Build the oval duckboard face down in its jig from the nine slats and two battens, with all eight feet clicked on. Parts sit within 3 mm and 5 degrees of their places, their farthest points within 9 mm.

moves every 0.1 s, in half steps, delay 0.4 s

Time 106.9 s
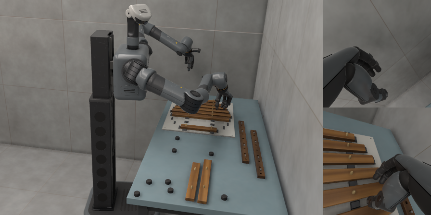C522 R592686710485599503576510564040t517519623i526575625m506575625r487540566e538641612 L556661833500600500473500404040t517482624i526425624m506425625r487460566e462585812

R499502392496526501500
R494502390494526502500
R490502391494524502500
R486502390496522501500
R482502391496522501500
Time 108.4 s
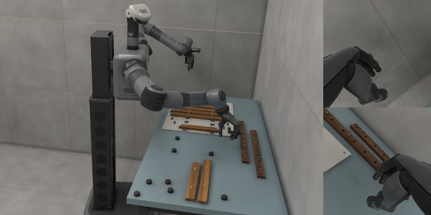C522 R584688621484599504599516501040t517519623i526575625m506575625r487540566e493619567 L556661833500600500473500404040t517482624i526425624m506425625r487460566e462585811

R441502406498508501500
R437502409499508502500
R436502412499508502500
R435500414498506501500e471446531
R431500417498504501500
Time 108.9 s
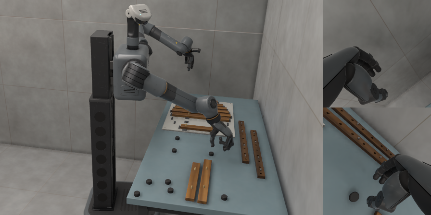C522 R570688594485599504598516489040t517519623i526575625m506575625r487540566e476596568 L556661833500600500473500404040t517482624i526425624m506425625r487460566e462585811

R430502420500504500500
R426502419
R426504421499502502500
R431512430499502502500
R440520440
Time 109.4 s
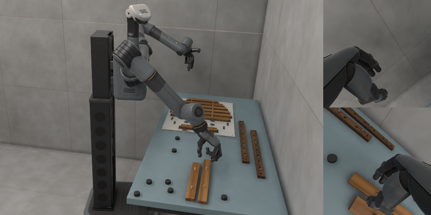C522 R552688570484599504597516483040t517519623i526575625m506575625r487540566e467578577 L556661833500600500473500404040t517482624i526425624m506425625r487460566e462585811

R459526464
R479528483
R495524495
R498520501
R494510502
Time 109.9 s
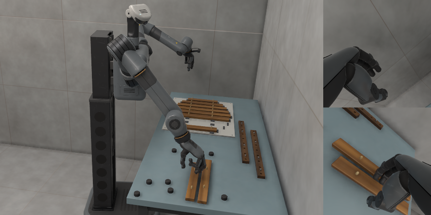C522 R533691550485599505597516480040t517519623i526575625m506575625r487540566e461576580 L556661833500600500473500404040t517482624i526425624m506425625r487460566e462585811

R486506502
R482506501
R482506503
R483506505i500502501
R485504504
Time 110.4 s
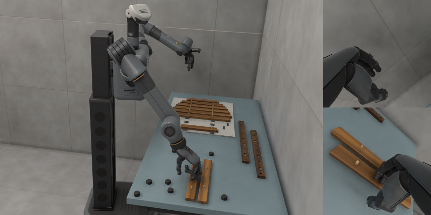C522 R530696548484599504597516481039t517519623i526574624m506575625r487540566e462578578 L556661833500600500473500404040t517482624i526425624m506425625r487460566e462585811

R490494501501500502500
R499484498499500498500i500501500
R522482496499500488500
R536486494497500480500i500499499
R534490495497500480500
